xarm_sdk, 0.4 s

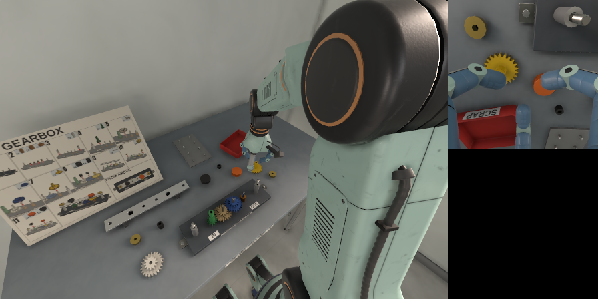R 328 -191 80, 0 0 -100, 48 87 0, 41, tips 0 -29 133, 25 15 133, -25 14 133. Base. Camera 46 160 569, 58 -43 -69, -60 -80 0
arm.set_servo_cartesian([327.8, -190.8, 80.4, -179.9, 0.1, 151.0])
arm.set_gripper_position(248)
arm.move_thumb(0.0, -28.9, 133.0)
arm.move_index(24.8, 14.5, 132.6)
arm.move_middle(-24.7, 14.3, 132.7)
base.move(0.0, 0.0, 0.0)

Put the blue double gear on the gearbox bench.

arm.set_servo_cartesian([287.8, -102.2, 98.8, -180.0, -0.1, 154.8])
arm.set_gripper_position(250)
arm.move_index(25.0, 14.7, 132.5)
arm.move_middle(-24.9, 14.5, 132.6)
